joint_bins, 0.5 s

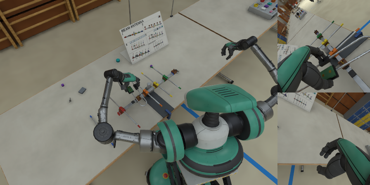R joints 118 77 -80 96 83 -76 19, 578 -406 239, 0 1 -100, 100 1 0, 28, tips 15 25 124, 24 68 125, 6 69 125, -10 40 66, -21 39 59. L joints 110 73 -81 96 124 -76 -52, 525 279 186, 2 -6 -100, -28 96 -6, 66, tips 15 -6 125, 24 -87 125, 6 -87 125, -10 -42 56, -22 -42 51. Torso joints 132. Base. Camera -210 414 1157, 57 -14 -81, -26 -97 -2

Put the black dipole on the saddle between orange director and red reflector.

128 129 128 129 128 128 128 76 128 128 128 128 128 128 128 128 128 128 128 128 128 128 128 128 129 128 129 128 128 128 136 128 128 128 128 128 128 128 128 128 128 128 128 128 128 128 128 145 61 166
